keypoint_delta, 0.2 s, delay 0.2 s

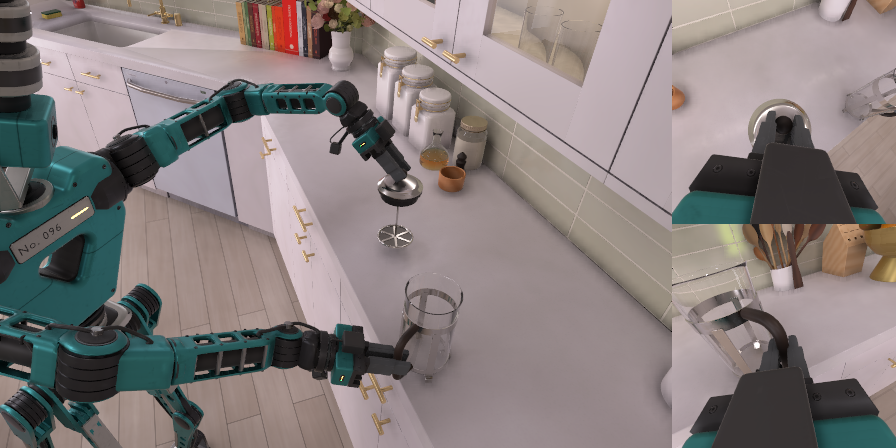R 112 718 510, 98 21 -1, -1 0 -100, 14. L 143 577 914, 64 71 -28, -40 0 -92, 24. Camera 814, 0 62 78, 100 0 0

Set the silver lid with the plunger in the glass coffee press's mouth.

R500500500500501486500500513 L505427445509498519490498474
